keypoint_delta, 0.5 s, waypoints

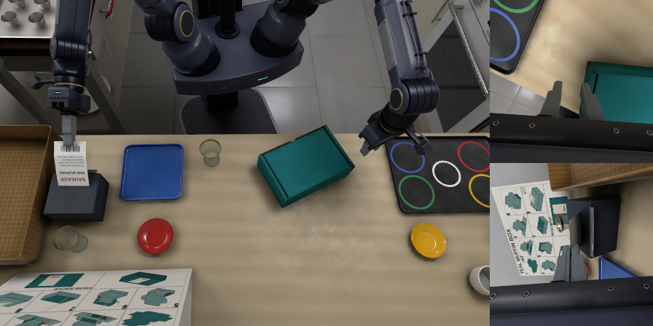R -396 733 380, 1 42 -91, -1 91 42, 0. L 361 751 387, 0 100 0, -88 0 -47, 26. Base. Camera 875, 4 91 41, 100 -5 0

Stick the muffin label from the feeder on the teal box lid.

R499486505501504502501496498 L500500500 B500500500
